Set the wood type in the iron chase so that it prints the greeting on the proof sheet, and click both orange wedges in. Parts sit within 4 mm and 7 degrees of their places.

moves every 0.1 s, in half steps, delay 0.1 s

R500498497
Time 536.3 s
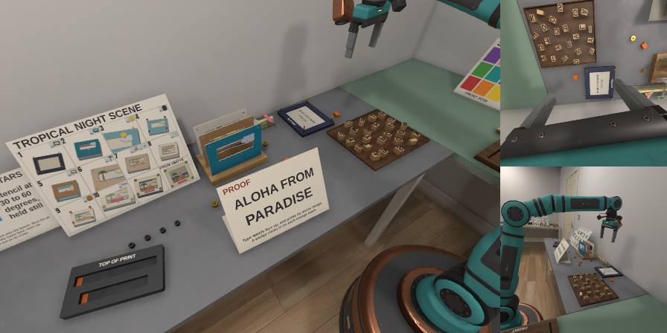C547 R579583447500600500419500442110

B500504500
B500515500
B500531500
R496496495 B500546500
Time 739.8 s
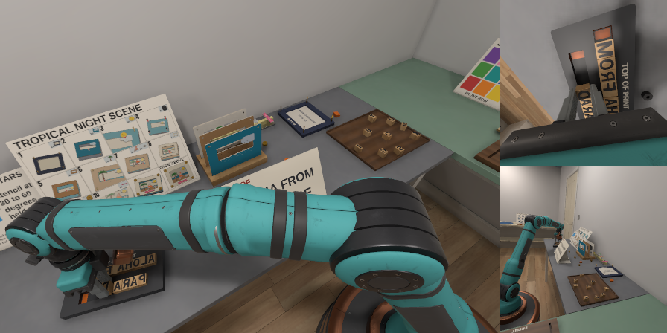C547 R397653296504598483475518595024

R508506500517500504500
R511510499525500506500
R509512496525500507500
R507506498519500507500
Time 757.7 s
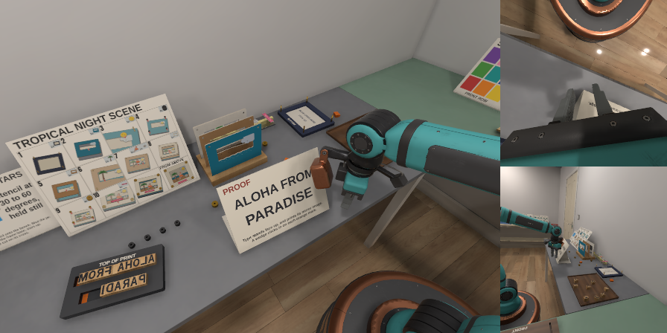C547 R555643347499600499463499407033

R619496597503436497500
R620496600502436498500
R621498605502436498500
R622498611502440498500
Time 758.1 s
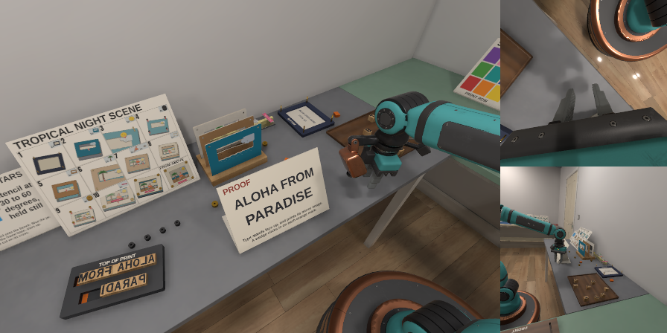C547 R576642363499600499502499400033

R621498613502450498500
R620498615500466498500
R620500616501480498500
R618502615
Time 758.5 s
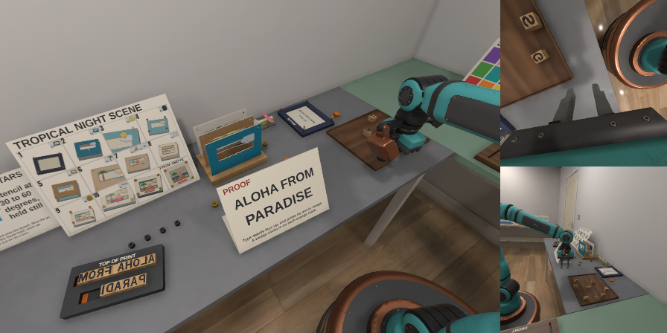C547 R597642382499600499533500406033

R610508610
R591524593
R569538569
R540542540
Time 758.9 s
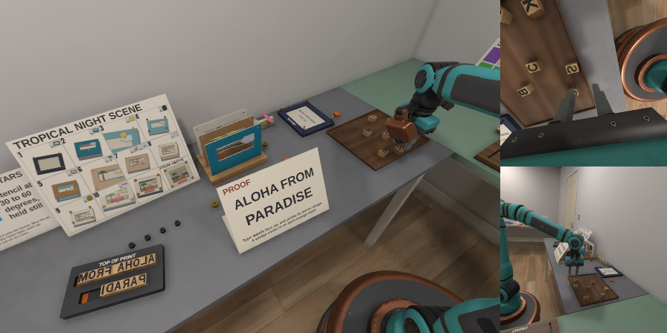C547 R616644401499600499537500407033

R518534518
R502520505
hold
hold
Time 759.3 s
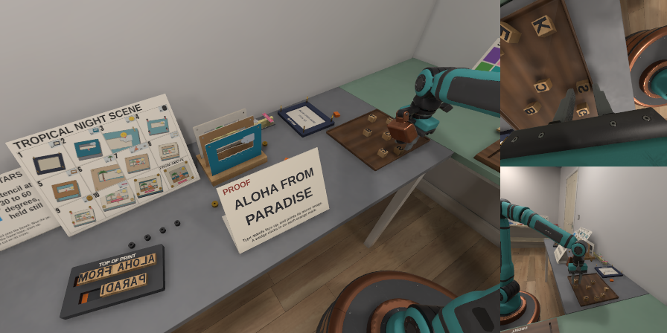C547 R621651406499600499537500407033

hold
R501496498
hold
hold
R497498497
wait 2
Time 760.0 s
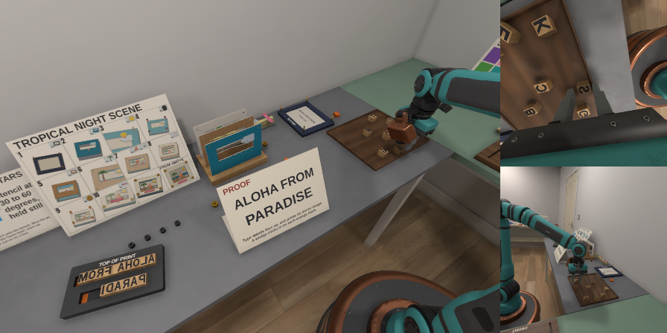C547 R621651407500600500537500407033

hold
R501510498500494500500
R501522498500488500500
R501528498500488500500
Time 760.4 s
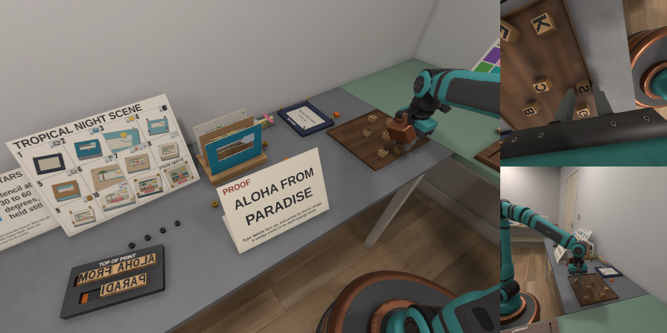C547 R621652406500600500538500408033

R501522498
R499512497
R499504497
hold
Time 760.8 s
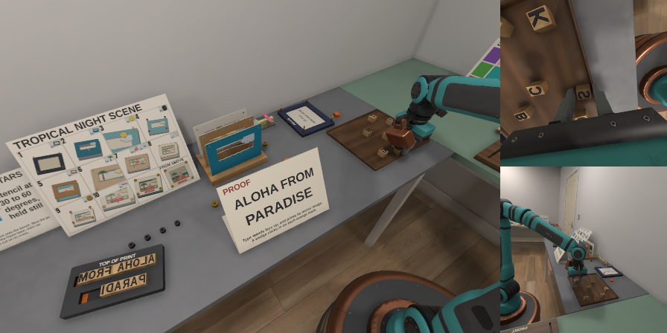C547 R621656406500600500542500409033

R501498498500500500467
hold
hold
R499498497
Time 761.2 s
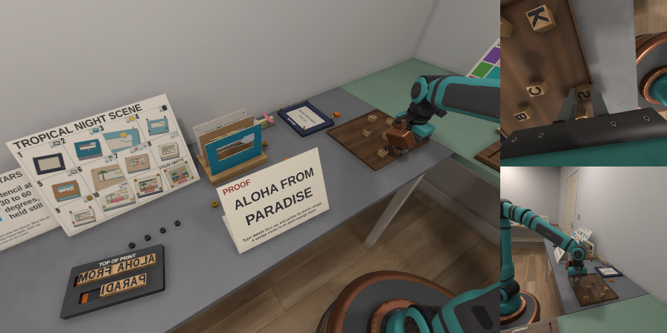C547 R621657407500600499542500409024

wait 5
R499500497
hold
hold
R493468492
R483436481
R457414455
R433418431503504499500
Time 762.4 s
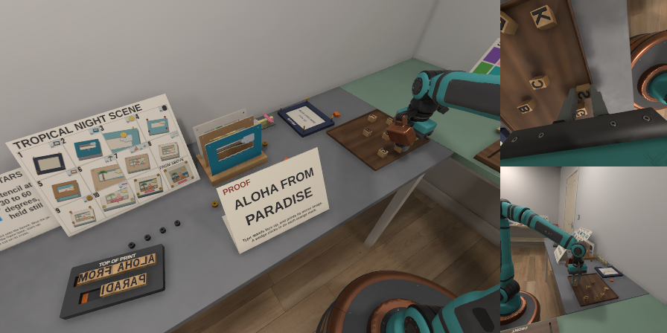C547 R619650405500600499542500409024

R406436408502514501500
R391452393502526501500
R382470386501542503500
R379486384501554503500
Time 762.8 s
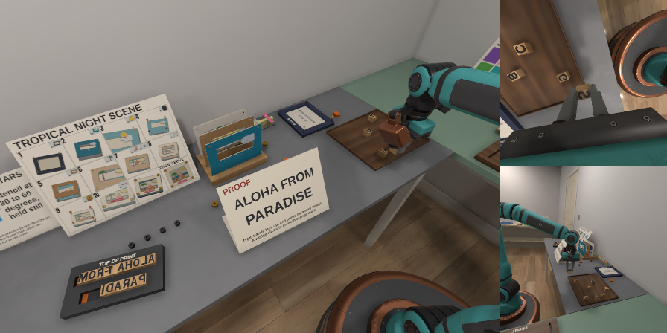C547 R603640389501600501533501406024

R378494385501560502500
R378498389504562503500
R381498394504562502500
R384500400504560502500
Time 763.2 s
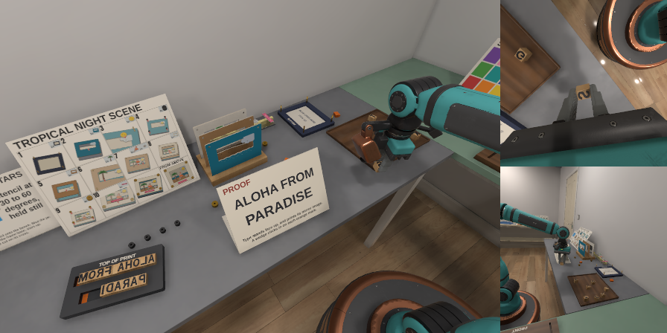C547 R581638369501600503497503400024

R386500407502558502500
R387500410502556502500
R388498414501556502500
R387498415501554502500
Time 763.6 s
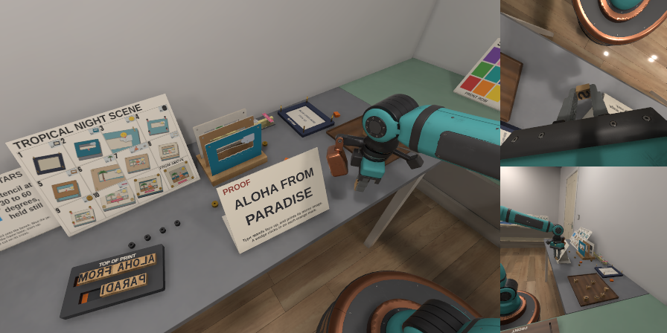C547 R561638353503600505463505407024

R386500418501556502500
R382500420502556499500
R378498423502558499500
R369498424502560499500
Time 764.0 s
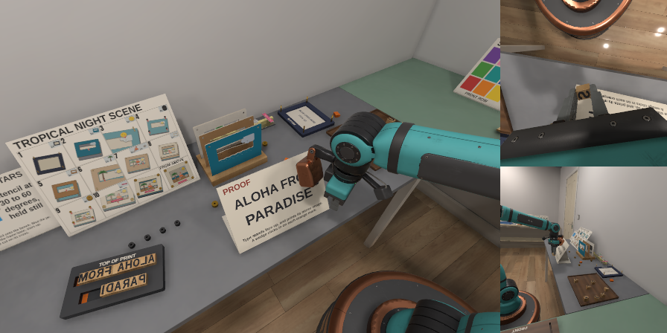C547 R541638338505600505434507425024

R363500424500562500500
R358500425500562500500
R357500428501564498500
R354498432501564498500
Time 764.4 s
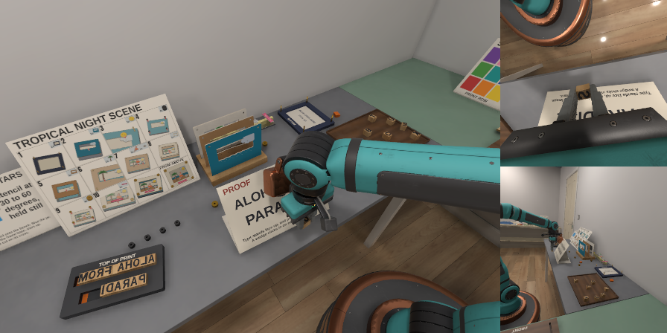C547 R517638326507600504411508454024

R353500436501564498500
R351500441499564497500
R351500444499564498500
R347500449498564498500
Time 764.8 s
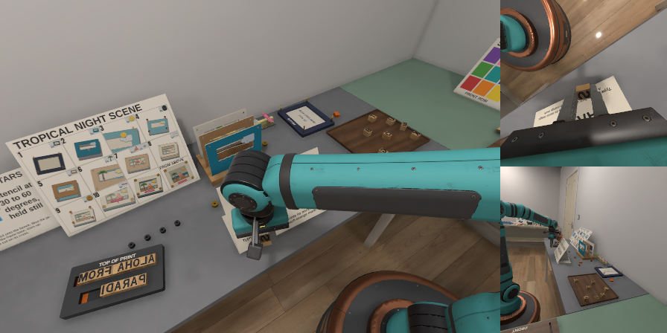C547 R492638315510599501401511492024

R345500453498564498500
R345500458498564498500
R344500461498564498500
R343500463498562499500
